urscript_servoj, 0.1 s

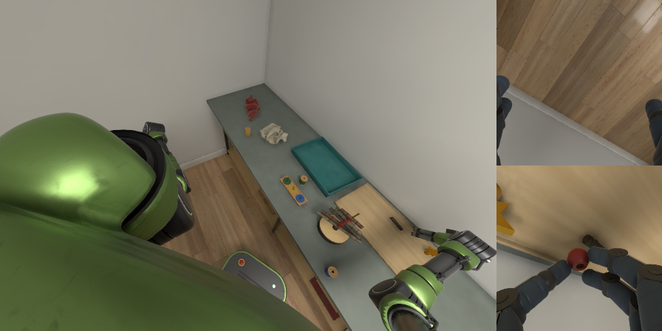R joints 33 27 67 -7 -55 -127, 648 -530 83, 38 24 -89, -29 95 14, 12, tips 0 -16 145, 12 16 147, -12 9 145. L joints 62 32 62 -38 -111 -71, 283 729 94, 0 0 -100, -100 0 0, 126, tips 0 75 145, 12 -74 147, -12 -74 147. Torso joints 681. Base. Camera 95 38 876, 48 30 -83, 53 -85 0
servoj([0.5731, 0.4696, 1.1715, -0.1180, -0.9569, -2.2110]) # right
rq_move(231) # right
set_thumb([0.000, -0.016, 0.145]) # right
set_index([0.012, 0.016, 0.147]) # right
set_middle([-0.012, 0.009, 0.145]) # right
servoj([1.0803, 0.5638, 1.0906, -0.6546, -1.9458, -1.2362]) # left
rq_move(0) # left
set_thumb([0.000, 0.075, 0.145]) # left
set_index([0.012, -0.074, 0.147]) # left
set_middle([-0.012, -0.074, 0.147]) # left
set_torso([0.681])
set_base([0.000, 0.000, 0.0000])

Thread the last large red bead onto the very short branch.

servoj([0.5296, 0.3469, 1.4937, -0.0714, -1.1581, -2.2766]) # right
rq_move(255) # right
set_thumb([0.000, -0.011, 0.143]) # right
set_index([0.012, 0.010, 0.144]) # right
servoj([1.0800, 0.5642, 1.0897, -0.6544, -1.9456, -1.2357]) # left
set_base([0.000, 0.000, -0.0001])
